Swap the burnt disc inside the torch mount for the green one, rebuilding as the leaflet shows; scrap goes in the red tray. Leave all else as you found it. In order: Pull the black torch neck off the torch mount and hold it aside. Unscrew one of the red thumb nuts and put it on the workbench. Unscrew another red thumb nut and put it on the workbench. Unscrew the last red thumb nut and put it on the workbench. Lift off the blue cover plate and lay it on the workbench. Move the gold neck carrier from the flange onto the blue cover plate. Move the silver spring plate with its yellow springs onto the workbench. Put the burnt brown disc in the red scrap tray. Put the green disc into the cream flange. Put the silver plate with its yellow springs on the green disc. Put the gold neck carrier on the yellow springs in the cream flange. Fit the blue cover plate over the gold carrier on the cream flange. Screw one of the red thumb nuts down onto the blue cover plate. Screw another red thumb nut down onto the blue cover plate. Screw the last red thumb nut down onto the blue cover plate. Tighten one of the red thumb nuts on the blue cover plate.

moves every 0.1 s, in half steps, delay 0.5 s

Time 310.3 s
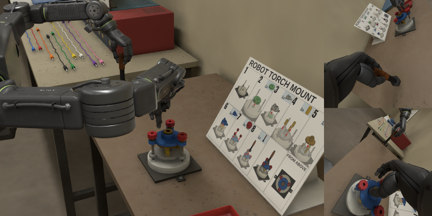C527 R493638500500600500469500595037t513515604i520564605m505564605r491534556l482533550e474582411 L460629599500600500410500543015t513476604i517447606m504449605r490455602l477454592e366590614

R491540486e502520507
R493540490500496500500
R496528495
hold
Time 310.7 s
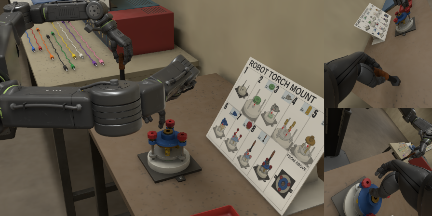C527 R492639499501600500427500569037t513515604i520564605m505564605r491534556l482533550e477586418 L460630600500600500410500543015t513476604i517447606m504449605r490455602l477454592e366590614

R498502499
hold
hold
R498502499t500502500i500498500m500497500
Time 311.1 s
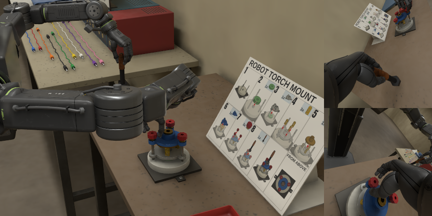C527 R491646497500600500421500562037t513515604i520564605m505564605r491534556l482533550e477589420 L460629599500600500410500543015t513476604i517447606m504449605r490455602l477454592e366590614

R498504499t500504500i500495500m500495500
Rt500504500m500495500
Rt500504500i500495500m500495500
Rt500504500i500495500m500495500
Ri500495500m500495500
